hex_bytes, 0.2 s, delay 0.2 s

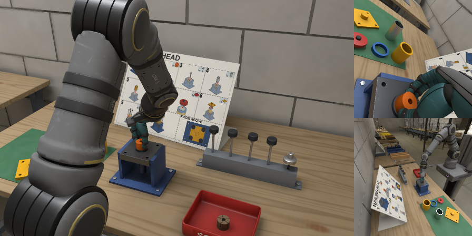R -97 485 765, 1 100 -2, -50 2 87, 21, tips 13 21 104, 20 55 105, 6 55 105. Base. Camera 605, 0 47 88, 100 0 0

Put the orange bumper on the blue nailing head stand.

8027FB7FF800800800EC8800800800800800800800800800800800800
